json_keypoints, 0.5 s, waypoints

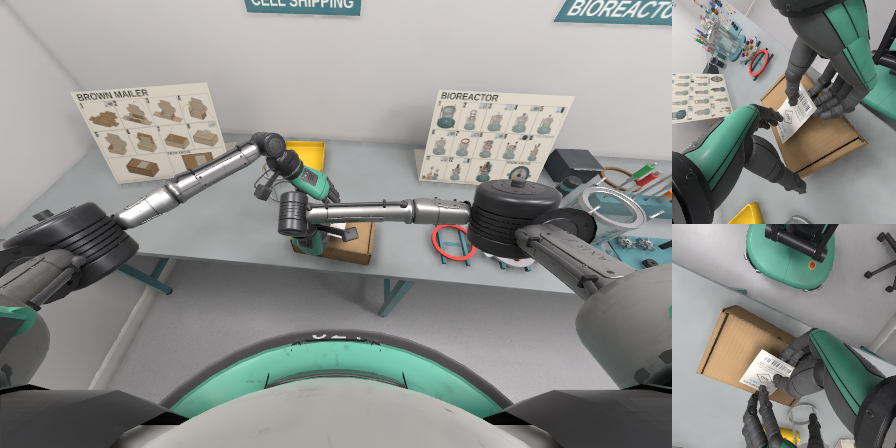R 410 26 116, 79 -27 -55, -52 18 -83, 14, tips 15 32 124, 21 61 125, 4 62 125, -13 62 121, -28 64 109. L 484 63 120, 16 10 -98, 19 97 13, 96, tips 15 12 123, 21 -106 124, 4 -106 126, -13 -107 122, -28 -105 102. Base. Head 0 54. Camera 85 0 624, 56 0 -83, 0 -100 0
{"right": {"points": [315.2, 58.6, 182.1, 418.5, 22.8, 129.7, 400.7, 29.1, 101.3], "thumb": [15.2, 32.2, 124.4], "index": [21.0, 61.1, 125.4], "middle": [3.6, 61.6, 124.7], "ring": [-12.5, 62.2, 121.2], "little": [-27.7, 63.8, 109.1]}, "left": {"points": [464.0, 51.8, 237.6, 494.9, 119.6, 127.1, 472.4, 6.8, 112.4], "thumb": [14.7, 11.9, 123.0], "index": [20.7, -105.6, 123.9], "middle": [4.1, -106.0, 125.6], "ring": [-12.7, -107.1, 121.7], "little": [-28.2, -104.7, 102.0]}, "base": [0.0, 0.0, 0.000], "head": [0.000, 0.948]}

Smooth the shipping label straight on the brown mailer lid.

{"right": {"points": [315.1, 58.6, 182.0, 418.4, 22.9, 129.6, 400.6, 29.2, 101.3], "thumb": [15.5, 32.4, 124.5], "index": [21.0, 61.7, 125.3], "middle": [3.6, 61.9, 124.6], "ring": [-12.5, 62.3, 121.1], "little": [-27.6, 63.8, 109.1]}, "left": {"points": [464.0, 44.5, 217.8, 494.9, 112.3, 107.3, 472.3, -0.5, 92.7], "thumb": [14.8, 12.1, 123.4], "index": [20.7, -105.8, 124.5], "middle": [4.2, -105.6, 125.6], "ring": [-12.6, -107.3, 121.7], "little": [-28.1, -104.9, 102.1]}, "base": [0.0, -0.2, 0.000]}
